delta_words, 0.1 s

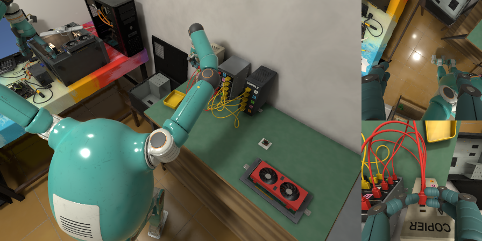R 77 749 963, 11 99 9, -77 3 64, 9, tips 0 -13 129, 12 12 130, -12 14 130. L -635 502 782, 0 100 0, 97 0 -25, 126, tips 0 75 145, 12 -74 147, -12 -74 147. Base. Camera 1722, -3 79 62, 100 4 0

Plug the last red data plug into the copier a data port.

R right 1 away 1 tipaway 0 close 9t500508495i500495497m500492496 L right 0
